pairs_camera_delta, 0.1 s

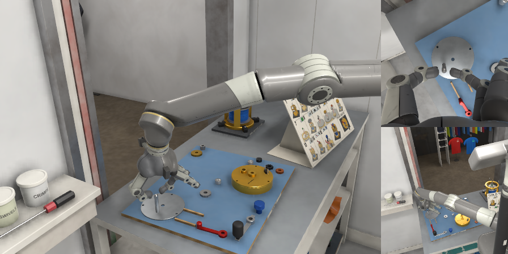R -105 202 1118, -8 80 59, 86 -25 45, 22, tips 0 -24 158, 30 123 158, 0 21 160, -30 124 157. Base. Camera 1522, -4 -91 -41

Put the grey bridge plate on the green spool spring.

position x=+0 y=+15 z=+7 rotation rx=+0.0 ry=+0.2 rz=+0.2 grip=+1 thumb thumb_x=+0 thumb_y=+0 thumb_z=+0 index index_x=+0 index_y=+3 index_z=-3 middle middle_x=+0 middle_y=+1 middle_z=+0 ring ring_x=+0 ring_y=+0 ring_z=+0 | base forward=+0 left=+0 turn_left=+0.0
